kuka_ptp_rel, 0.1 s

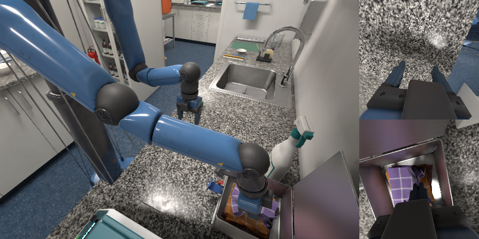R joints -3 46 38 -2 -66 11, 745 -186 69, 30 -2 -95, -13 -99 -2, 4. L joints -18 6 108 0 -113 -80, 445 97 91, 2 0 -100, -99 13 -2, 71. Torso joints 815. Base. Camera 614 -431 580, -28 70 -66, 93 38 1

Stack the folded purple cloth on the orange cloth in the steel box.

R: PTP_REL {A1 0.15, A2 0.06, A3 -0.40, A4 0.07, A5 0.32, A6 -0.19}
R: GRIP(28.2)
